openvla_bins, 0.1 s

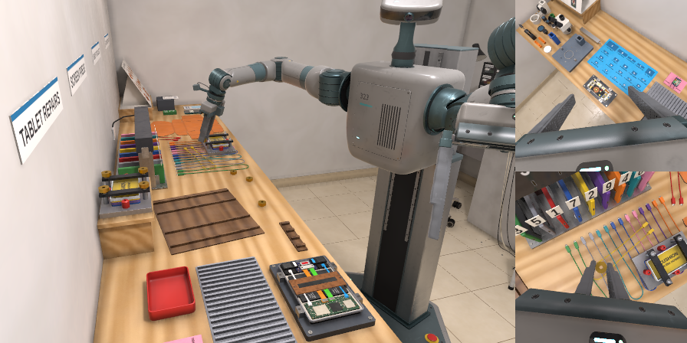R -225 -141 1585, -32 83 47, 34 -36 87, 27. L 292 87 464, -20 98 -7, -91 -16 37, 128. Base. Camera 1361, 1 -92 -39

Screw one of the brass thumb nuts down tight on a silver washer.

128 121 145 128 132 130 33 128 128 128 128 128 128 255 128 128 128
